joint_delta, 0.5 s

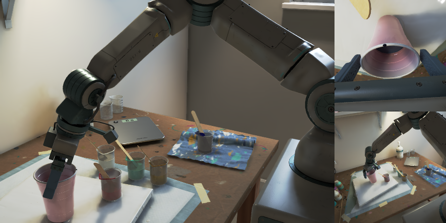R joints 9 57 57 98 106 -40 -134, 598 305 128, 30 23 -93, -58 82 1, 110. Torso joints 523. Camera 35 798 562, 45 -82 -36, -88 -48 0

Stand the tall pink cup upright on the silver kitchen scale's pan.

R492510491493491505505500
